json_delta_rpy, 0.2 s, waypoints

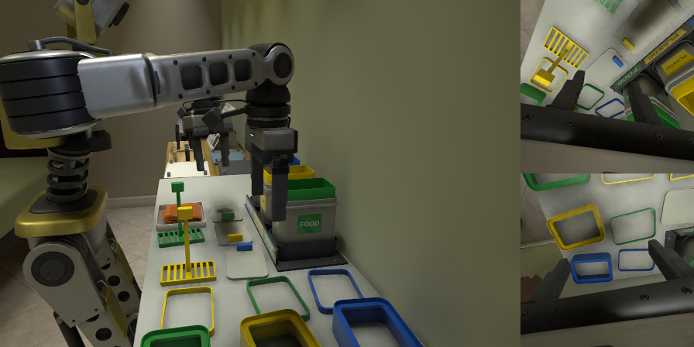R 355 -415 252, 0 0 -100, 0 100 0, 110. L 317 -73 229, 7 -15 -99, 91 41 0, 62. Base. Camera 194 -959 457, 25 93 -27, 96 -26 0

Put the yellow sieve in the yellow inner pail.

{"right": {"position": {"x": 0.1, "y": 0.1, "z": -0.1}}, "left": {"position": {"x": -24.6, "y": -36.8, "z": -5.1}, "rotation": {"roll": -2.2, "pitch": -0.8, "yaw": -8.5}}}
